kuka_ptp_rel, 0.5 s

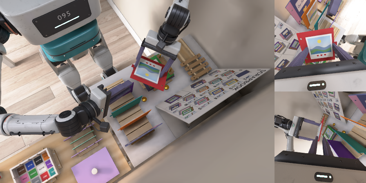R joints 74 32 -66 91 124 -60 29, 460 63 236, -15 89 -43, 21 -40 -89, 20. L joints 99 60 -84 111 109 -84 -1, 432 196 194, 6 -34 -94, -81 -57 16, 107. Torso joints 282. Base. Camera 664 -62 859, -25 22 -94, 57 82 4

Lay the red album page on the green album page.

R: PTP_REL {A1 12.12, A2 -8.37, A3 -3.04, A4 -11.96, A5 -10.03, A6 -21.22, A7 -33.35}
R: GRIP(16.9)
L: PTP_REL {A1 -0.43, A2 2.67, A3 -8.47, A4 7.09, A5 -11.92, A6 -4.14, A7 40.10}
L: GRIP(93.6)
SET_torso({t1 -1.7})
